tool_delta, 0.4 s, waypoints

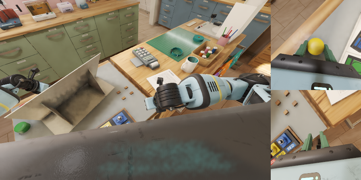R 91 476 248, -8 94 33, 97 0 24, 26. L -535 551 412, 17 86 48, 94 0 -33, 54. Base. Head -9 54. Camera 599, 0 81 59, 100 0 0

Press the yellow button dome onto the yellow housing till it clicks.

R500500500 L484503437493500513489
